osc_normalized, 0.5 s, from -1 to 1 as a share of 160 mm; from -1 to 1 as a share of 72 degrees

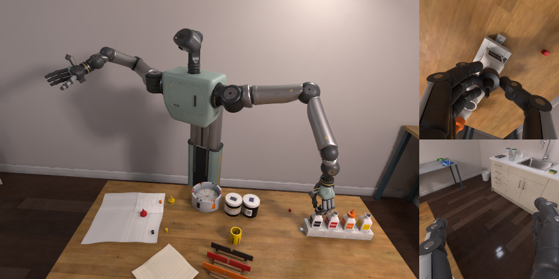R 436 -557 609, 92 -22 -34, -22 -97 3, 126, tips 0 -75 145, 23 74 147, 0 74 147, -23 74 147. L 116 753 152, 3 5 -100, -64 -76 -6, 30, tips 0 24 145, 23 -18 146, 0 -24 147, -23 -19 146. Base. Camera 1171 663 1007, -78 -39 -49, -46 88 5

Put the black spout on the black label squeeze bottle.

[0.001, 0.001, 0.000, 0.000, 0.000, 0.000, -1.00, 0.000, 0.000, 0.000, 0.000, 0.000, 0.000, 0.000, 0.000, 0.000, 0.000, 0.000, 0.000, -0.001, 0.005, -0.019, 0.000, 0.000, 0.000, 0.76, 0.000, -0.025, -0.005, 0.000, 0.000, 0.000, 0.000, 0.009, -0.001, 0.000, 0.010, 0.000, 0.000, 0.000, 0.000]
